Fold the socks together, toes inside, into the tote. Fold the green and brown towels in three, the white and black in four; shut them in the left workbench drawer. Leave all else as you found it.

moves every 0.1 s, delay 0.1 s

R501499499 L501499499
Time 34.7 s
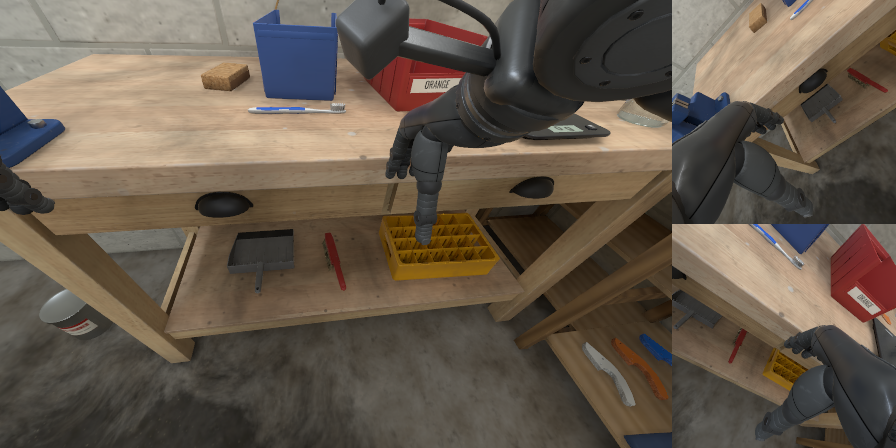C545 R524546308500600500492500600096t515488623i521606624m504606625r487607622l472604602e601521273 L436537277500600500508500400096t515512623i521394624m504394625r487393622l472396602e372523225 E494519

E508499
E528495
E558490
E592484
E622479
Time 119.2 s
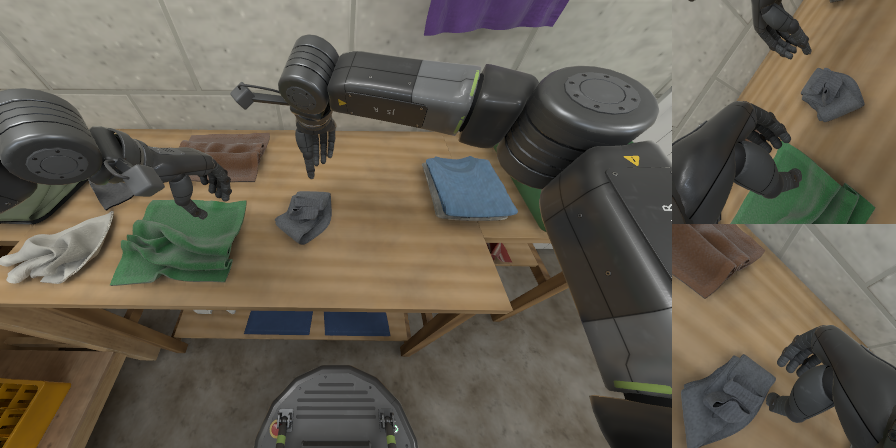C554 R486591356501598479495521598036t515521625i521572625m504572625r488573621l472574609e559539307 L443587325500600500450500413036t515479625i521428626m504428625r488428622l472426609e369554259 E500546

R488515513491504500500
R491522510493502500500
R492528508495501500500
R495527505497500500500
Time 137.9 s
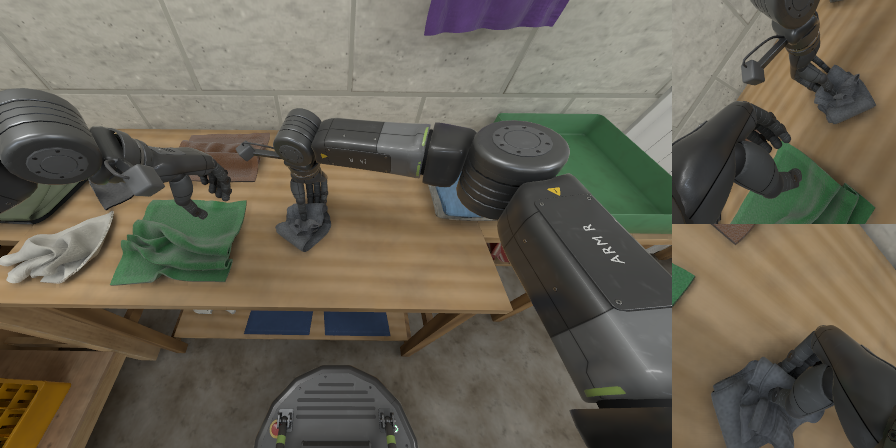C554 R481617345500592461500539592008t515527625i522550626m502550626r487549623l472549610e554553308 L443587325500600500450500413036t515479625i521428626m504428625r488428622l472426609e369554259 E500546

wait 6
R501495499499500500500
R501491499497500500500
R501486500495500500500
R501482500494500500500
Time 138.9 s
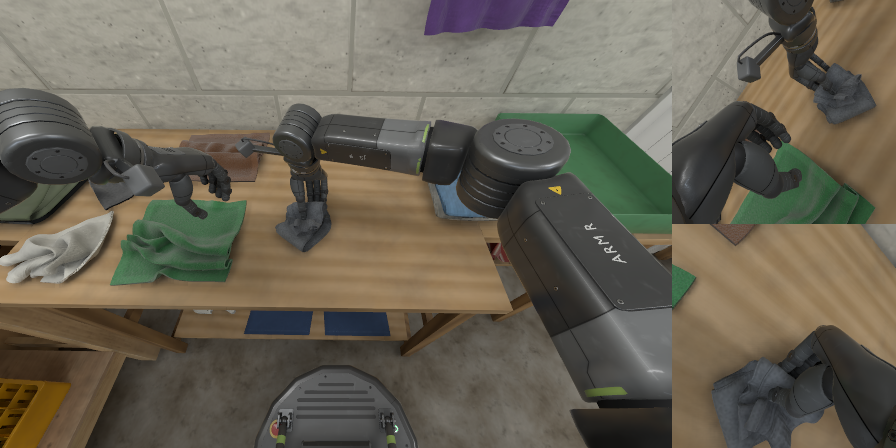C554 R481616345500591459501541591008t515528625i522550626m502550627r487549623l472549610e554552308 L443587325500600500450500413036t515479625i521428626m504428625r488428622l472426609e369554259 E500546

R501479500494500501500
R501479500494500501500
R501479500494500500500
R501479501494500500500
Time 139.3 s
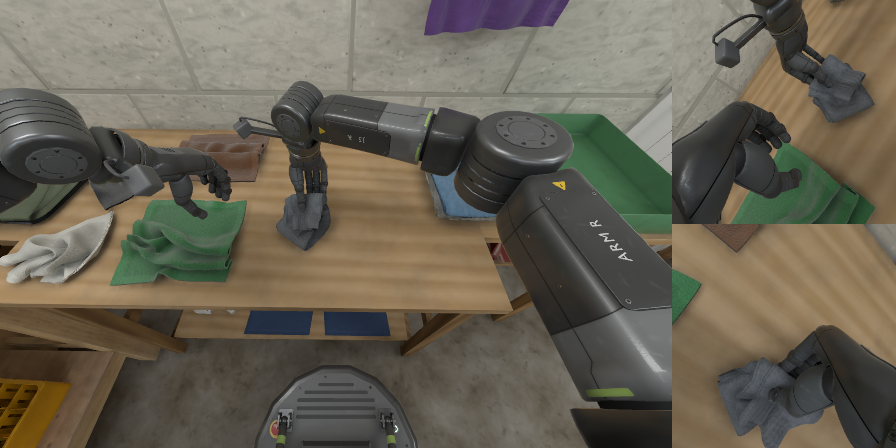C554 R481608345499587451500549587008t515528625i522550626m502550626r487549623l472549610e552550308 L443587325500600500450500413036t515479625i521428626m504428625r488428622l472426609e369554259 E500546

R501479501494500500500
R502479502495500500500
R503479503495500500500
R503479503495500500500
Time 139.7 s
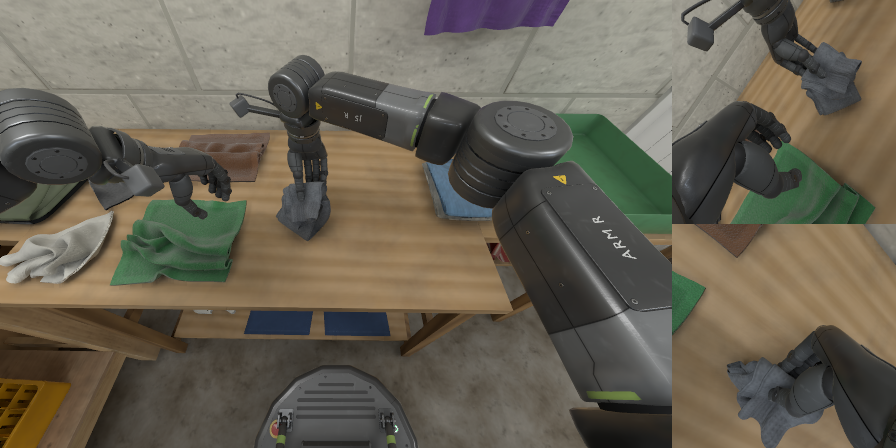C554 R481600346499584445500555584008t515527625i522550626m502550626r487549623l472549610e549547308 L443587325500600500450500413036t515479625i521428626m504428625r488428622l472426609e369553259 E500546

R502484502496500500500
R502488502497500500500
R501493500
hold
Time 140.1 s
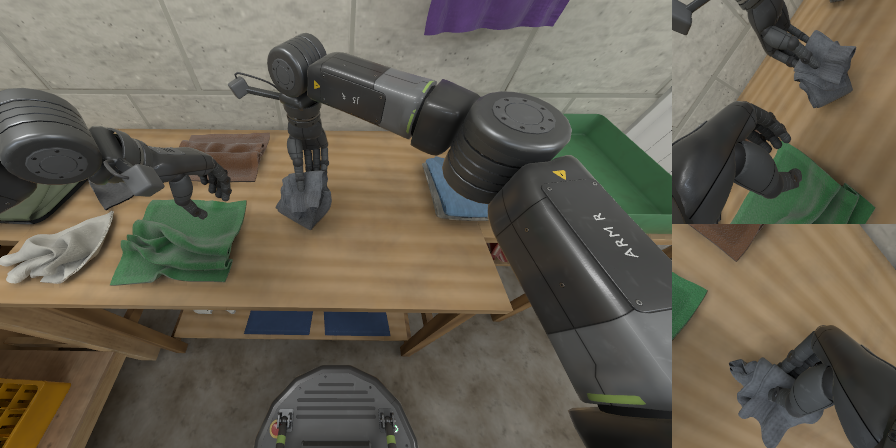C554 R482595347499581441500559581008t515527625i522550626m502550626r487549623l472549610e547544308 L443587325500600500450500413036t515479625i521428626m504428625r488428622l472426609e369553259 E500546

R501498499
hold
hold
hold
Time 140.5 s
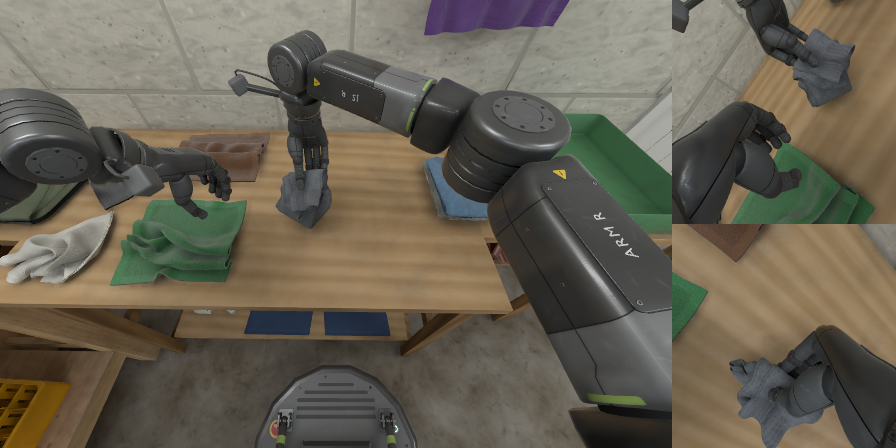C554 R482595347499581441500559581008t515527625i522550626m502550626r487549623l472549609e546544307 L443587325500600500450500413036t515479625i521428626m504428625r488428622l472426609e369554259 E500546

hold
hold
hold
hold
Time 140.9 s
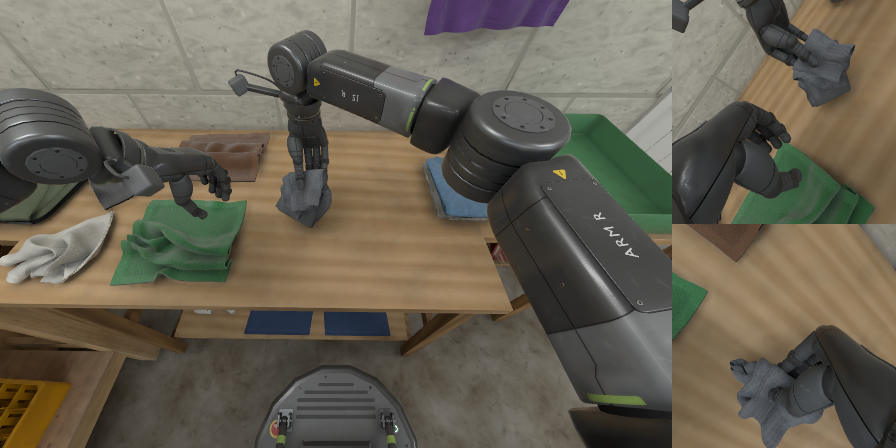C554 R482595347499581441500559581008t515527625i522550626m502550626r487549623l472549609e546544307 L443587325500600500450500413036t515479625i521428626m504428625r488428622l472426609e369554259 E500546

hold
R505490501
R511479503
R519466506
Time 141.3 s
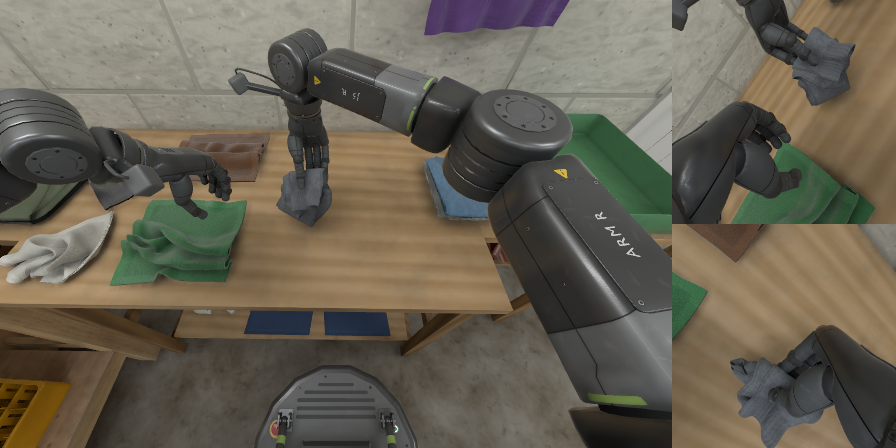C554 R483593347499581441500559581008t515527625i522550626m502550626r487549623l472549610e546544307 L443587325500600500450500413036t515479625i521428626m504428625r488428622l472426609e369553259 E500546

R524460507
R527457509500500500500
R528461508
R531469508500500499500
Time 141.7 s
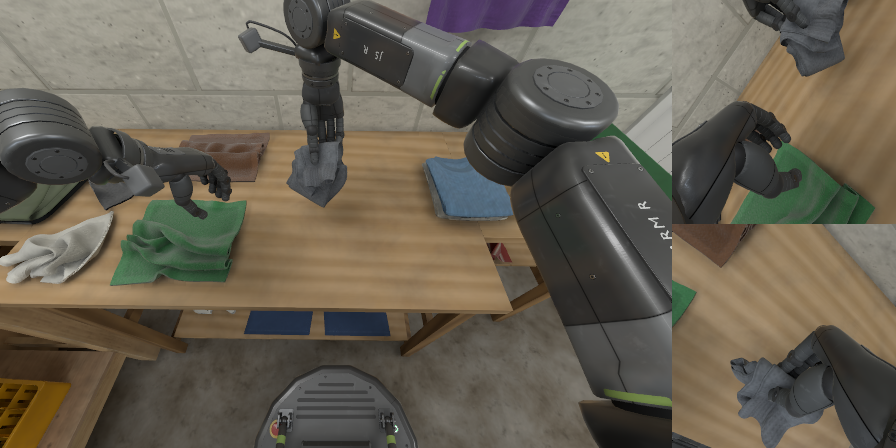C554 R491578350499581441500559581008t515527625i522550626m502550626r487549623l472549609e550536307 L443587325500600500450500413036t515479625i521428626m504428625r488428622l472426609e369553259 E500546

R532477507
R534485507
R535491506
R536494506
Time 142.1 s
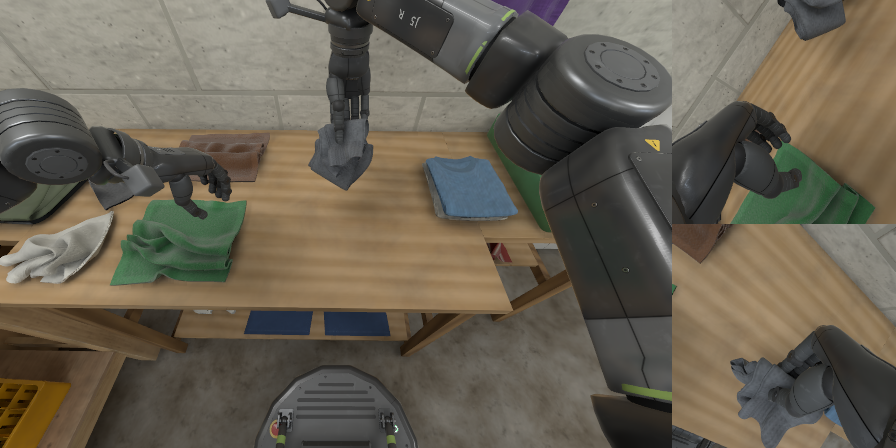C554 R503571354500581441501559581008t515527625i522550626m502550626r487549623l472549609e557532306 L443587325500600500450500413036t515479625i521428626m504428625r488428622l472426609e369554259 E500546

R537494506
R539495506
R540496506
R542496506
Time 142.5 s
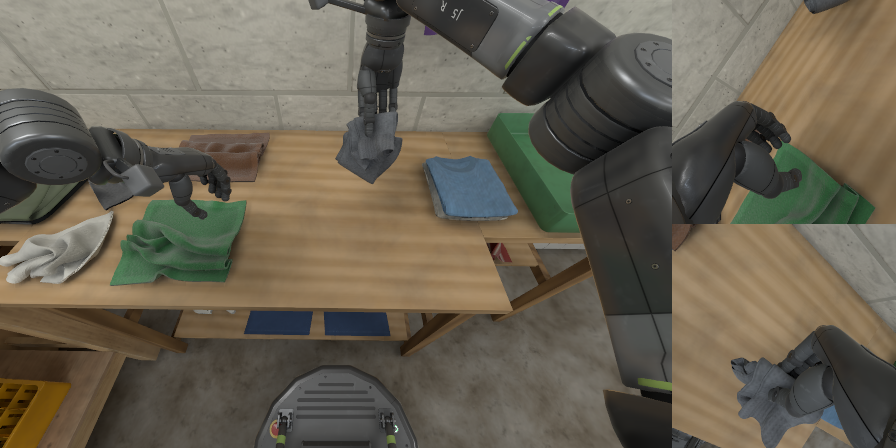C554 R517569356500581441500559581008t515527625i522550626m502550626r487549623l472549609e566531305 L443587325500600500450500413036t515479625i521428626m504428625r488428622l472426609e369554259 E500546

R543496505
R545496505
R546497505
R547497505
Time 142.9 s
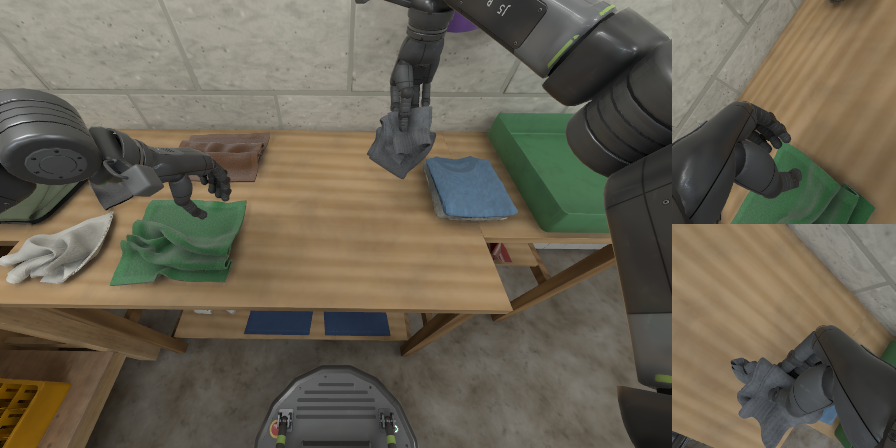C554 R534568359500581441500559581008t515527625i522550626m502550626r487549623l472549609e575531304 L443587325500600500450500413036t515479625i521428626m504428625r488428622l472426609e368553258 E500546

R548497505
R550497505
R552498504
R553499503
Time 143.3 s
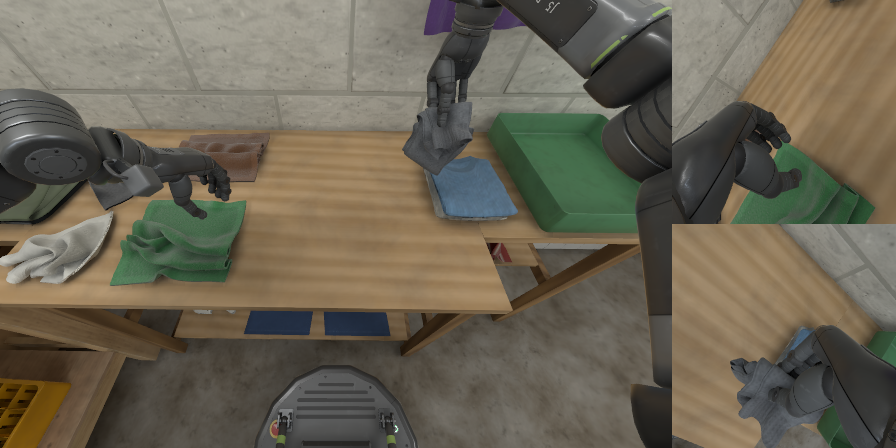C554 R552567361500581441501559581008t515527625i522550626m502550626r487549623l472549609e584532301 L443587325500600500450500413036t515479625i521428626m504428625r488428622l472426609e368553258 E500546

R552499503
R544499502
R532498501
R518499500
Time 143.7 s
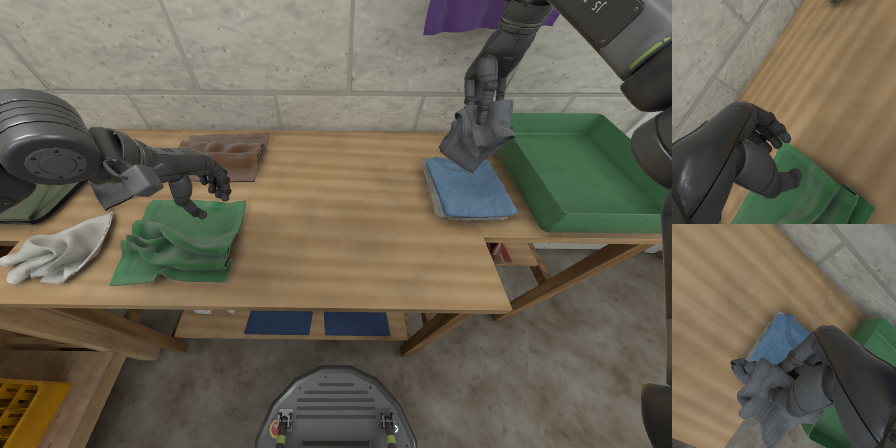C554 R570567362500581441500559581008t515527625i522550626m502550626r487549623l472549609e590532298 L443587325500600500450500413036t515479625i521428626m504428625r488428622l472426609e368554258 E500546

hold
hold
hold
hold
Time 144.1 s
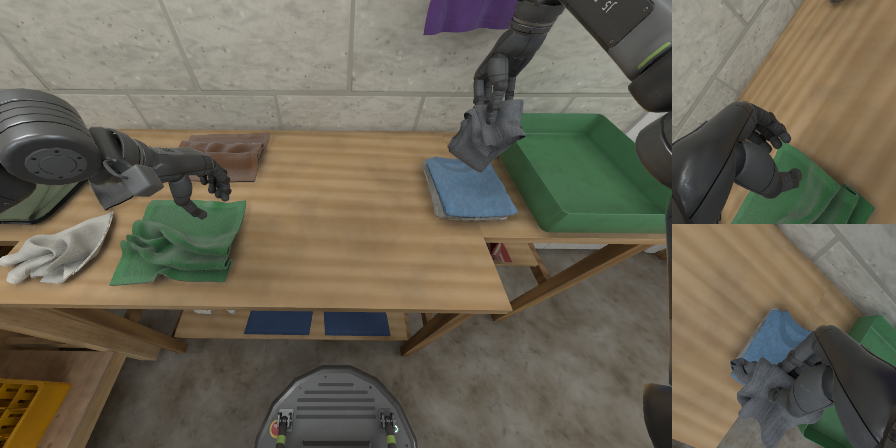C554 R573567363500581441500559581008t515527625i522550626m502550626r487549623l472549609e591532298 L443587325500600500450500413036t515479625i521428626m504428625r488428622l472426609e368554258 E500546

hold
R499499499
hold
hold
R500499498
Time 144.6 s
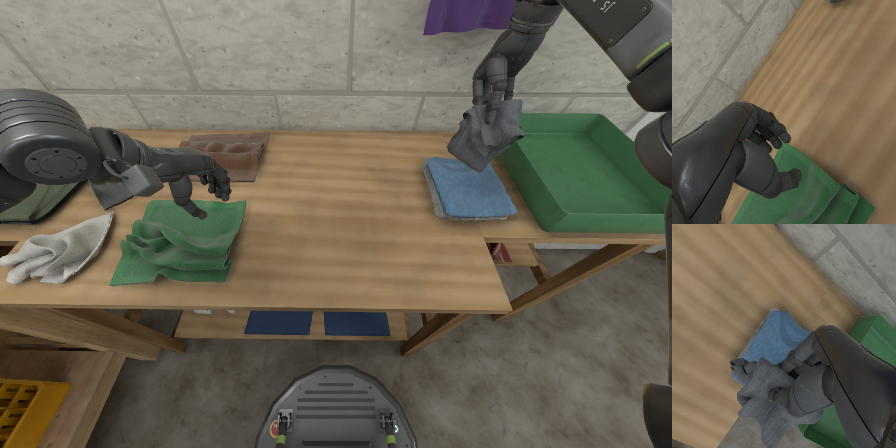C554 R573567363500581441501559581008t515527625i522550626m502550626r487549623l472549609e591532298 L443587325500600500450500413036t515479625i521428626m504428625r488428622l472426609e368553258 E500546

hold
hold
hold
B500495500
B500485500
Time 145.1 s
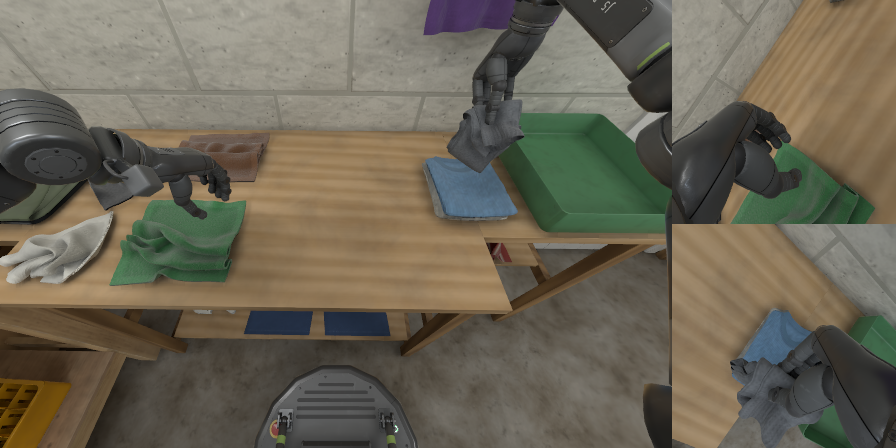C554 R573567363500581441500559581008t515527625i522550626m502550626r487549623l472549609e591532298 L443587325500600500450500413036t515479625i521428626m504428625r488428622l472426609e368554258 E500546

B500473500
B500462500
B500452499
B500444499
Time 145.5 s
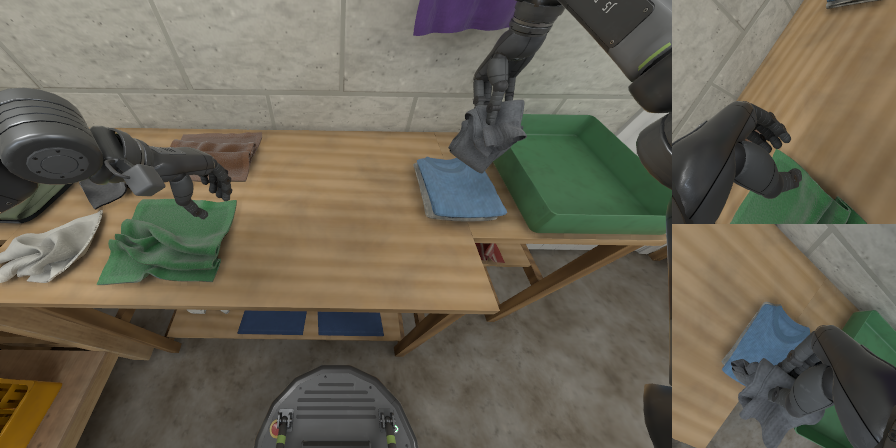C554 R574567362500581441501559581008t515527625i522550626m502550626r487549623l472549609e593532298 L444587325500600500450500413036t515479625i521428626m504428625r488428622l472426609e370554259 E500546

B500438499
B500434500
B500431499
B500430499
